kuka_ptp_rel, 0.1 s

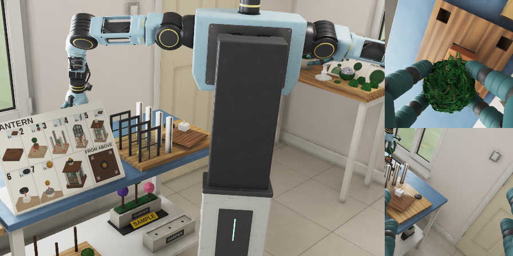R joints 27 79 -36 85 -14 70 147, 490 -313 447, 30 95 -12, 88 -22 43, 112, tips 19 -66 131, 19 66 131, -19 66 131, -19 -66 131. L joints 14 89 -56 78 -87 38 -123, 346 625 143, 17 12 -98, -37 -91 -18, 31, tips 19 23 130, 19 -24 131, -19 -25 131, -19 24 131. Torso joints 840. Base. Camera -1341 139 879, 91 1 -41, 3 -100 5

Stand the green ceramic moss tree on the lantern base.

L: PTP_REL {A1 0.02, A2 -0.50, A3 0.02, A4 -0.43, A5 -0.26, A6 -0.03, A7 -0.02}
L: GRIP(15.9)
